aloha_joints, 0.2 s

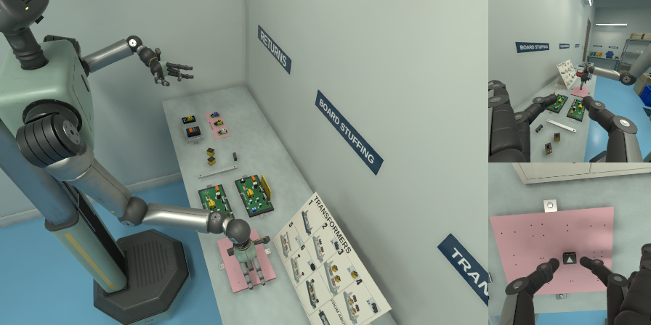R joints 13 1 26 81 19 -86 45, 518 -434 49, 14 0 -99, 0 -100 0, 32, tips 0 -25 145, 23 103 129, 0 24 147, -23 99 132. L joints -18 51 29 109 -69 44 123, 429 293 410, 33 -94 -9, -94 -33 -1, 39, tips 0 29 145, 23 -99 132, 0 -28 146, -23 -99 132. Torso joints 909. Base. Camera 347 -901 1125, 22 64 -73, 94 -33 0
[-0.320, 0.891, 0.513, 1.910, -1.198, 0.769, 2.151, 0.31, 0.000, 0.029, 0.145, 0.023, -0.099, 0.132, 0.000, -0.028, 0.146, -0.023, -0.099, 0.132, 0.225, 0.021, 0.458, 1.421, 0.328, -1.501, 0.786, 0.25, 0.000, -0.025, 0.145, 0.023, 0.103, 0.129, 0.000, 0.024, 0.147, -0.023, 0.099, 0.132, 0.909, 0.000, 0.000, 0.000]

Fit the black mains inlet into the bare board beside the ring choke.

[-0.320, 0.892, 0.512, 1.910, -1.198, 0.769, 2.150, 0.31, 0.000, 0.030, 0.145, 0.023, -0.103, 0.128, 0.000, -0.027, 0.146, -0.023, -0.103, 0.128, 0.226, 0.018, 0.462, 1.410, 0.327, -1.489, 0.785, 0.25, 0.000, -0.026, 0.145, 0.023, 0.102, 0.130, 0.000, 0.023, 0.147, -0.023, 0.103, 0.129, 0.909, 0.000, 0.000, 0.000]
